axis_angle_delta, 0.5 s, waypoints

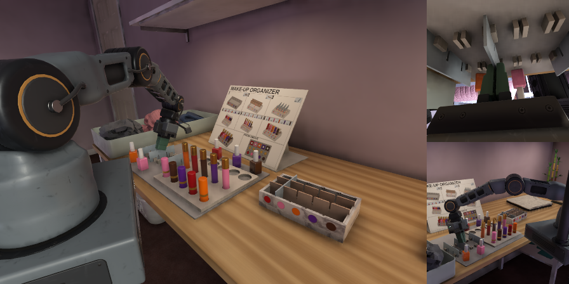R 297 510 57, -40 -14 -91, 34 -94 0, 2. Base. Camera 196 -352 358, 34 88 -33, 93 -38 -5

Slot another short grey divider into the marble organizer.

position: 0.5 -0.8 7.7; rotation: 0.87 -0.44 -0.23 0.1; gripper: 0.0
base: 0.0 0.0 0.0
